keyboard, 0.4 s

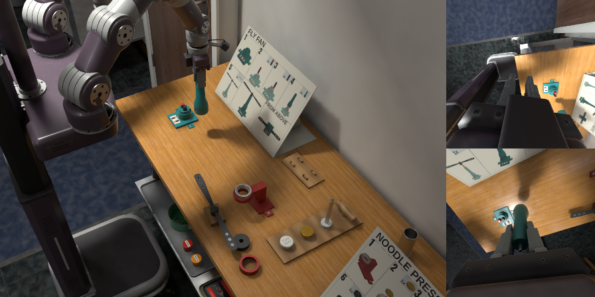R -81 1077 1343, 0 100 0, 33 0 -94, 28. L -409 1062 1550, 0 100 0, 98 0 19, 24. Base. Camera 2121, 0 72 69, 100 0 0

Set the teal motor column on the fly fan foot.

R> a52 f9 w65 q27 x28
